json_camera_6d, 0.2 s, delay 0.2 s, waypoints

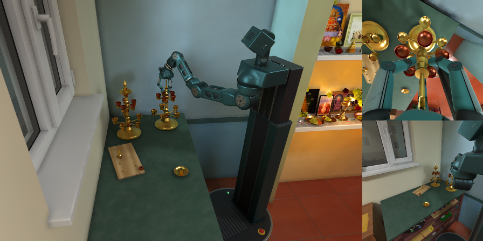R -99 -208 1772, -2 86 52, 100 1 3, 30, tips 0 -24 153, 19 11 152, -20 11 153. Base. Camera 1019, 3 -86 -51
{"arm": {"position": [-0.099, -0.208, 1.772], "rotation": [-0.022, -0.517, 0.856, 1.000, 0.007, 0.030], "gripper": 0.030, "thumb": [0.000, -0.024, 0.153], "index": [0.019, 0.011, 0.152], "middle": [-0.020, 0.011, 0.153]}, "base": [0.000, 0.000, 0.000]}

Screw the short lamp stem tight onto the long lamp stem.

{"arm": {"position": [-0.100, -0.209, 1.772], "rotation": [-0.602, -0.428, 0.674, 0.798, -0.291, 0.528], "gripper": 0.006, "thumb": [0.000, -0.016, 0.153], "index": [0.013, 0.008, 0.152], "middle": [-0.013, 0.008, 0.153]}, "base": [0.000, 0.000, 0.000]}
